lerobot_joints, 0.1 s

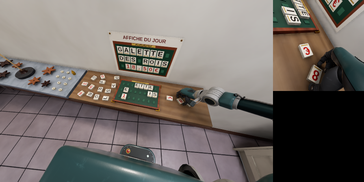R joints 103 66 -136 110 67 -21 22, 492 -228 899, -1 0 -100, 81 58 -1, 32, tips 15 14 125, 15 79 125, 6 44 74, -10 40 66, -21 39 60. Torso joints 755. Base. Camera 123 10 1465, 55 12 -82, 21 -98 0
{"j1.pos": 103.0, "j2.pos": 65.7, "j3.pos": -135.9, "j4.pos": 110.3, "j5.pos": 67.0, "j6.pos": -20.7, "j7.pos": 21.9, "grip.pos": 34, "thumb_x.pos": 15.4, "thumb_y.pos": 14.0, "thumb_z.pos": 124.8, "index_x.pos": 15.3, "index_y.pos": 79.2, "index_z.pos": 125.4, "middle_x.pos": 6.1, "middle_y.pos": 43.6, "middle_z.pos": 74.1, "ring_x.pos": -9.8, "ring_y.pos": 40.3, "ring_z.pos": 65.8, "little_x.pos": -21.4, "little_y.pos": 39.3, "little_z.pos": 59.7, "t1.pos": 755.0, "forward.pos": 0.0, "left.pos": 0.0, "turn_left.pos": 0.0}

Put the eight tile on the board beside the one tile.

{"j1.pos": 100.8, "j2.pos": 66.0, "j3.pos": -134.0, "j4.pos": 109.8, "j5.pos": 66.2, "j6.pos": -20.7, "j7.pos": 21.9, "grip.pos": 26, "thumb_x.pos": 15.4, "thumb_y.pos": 20.0, "thumb_z.pos": 124.8, "index_x.pos": 15.3, "index_y.pos": 74.2, "index_z.pos": 125.4, "middle_x.pos": 6.1, "middle_y.pos": 43.6, "middle_z.pos": 74.2, "ring_x.pos": -9.9, "ring_y.pos": 39.7, "ring_z.pos": 65.1, "little_x.pos": -21.2, "little_y.pos": 39.4, "little_z.pos": 59.7, "t1.pos": 755.8, "forward.pos": 0.0, "left.pos": 0.1, "turn_left.pos": 0.0}
